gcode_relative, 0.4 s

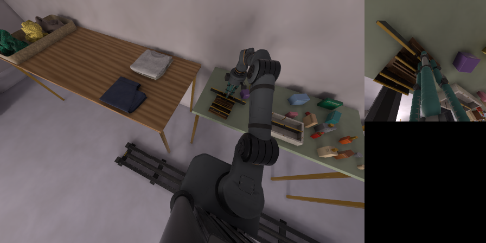R 684 142 43, -1 0 -100, 99 -10 0, 29. Base. Camera -2 196 753, 42 20 -89, 43 -90 0

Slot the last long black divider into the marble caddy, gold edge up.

G91 G1 X-0.3 Y0.3 Z-3.9 A0.1 B-0.3 C0.0 S7.0
